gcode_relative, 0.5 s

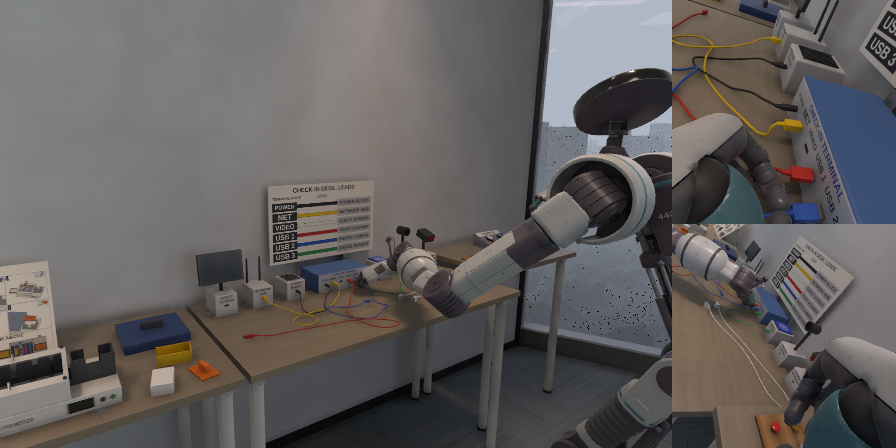R 592 -492 1088, 16 11 -98, 60 78 18, 9, tips 24 37 133, 26 80 135, 8 54 93. L 940 277 827, 75 -6 -66, 10 -98 20, 0, tips 23 -46 133, 28 -65 135, 9 -56 79. Base. Camera -478 1378 1425, 81 -55 -18, -56 -83 0

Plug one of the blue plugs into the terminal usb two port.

T1 G91 G1 X0.0 Y0.0 Z0.0 A0.0 B0.0 C0.0 S9.3
T2 G91 G1 X2.6 Y0.1 Z0.6 A1.0 B0.5 C-0.1 S0.0
